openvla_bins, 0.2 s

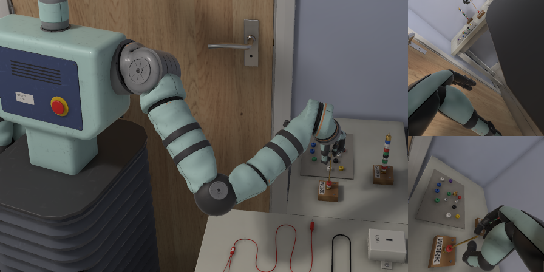R 316 58 1632, 4 82 57, 70 -44 57, 8, tips 14 24 90, 15 52 91, 5 37 56. L -287 -61 1896, 4 82 57, -100 3 2, 81, tips 13 10 103, 18 -89 104, 3 -90 105. Base. Camera 1102, -4 -82 -57

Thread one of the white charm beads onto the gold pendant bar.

128 128 128 128 128 128 33 128 128 128 127 129 128 128 128 131 128 128 128 128 128 128 255 128 128 128 128 128 128 128 128 128 128 128 128
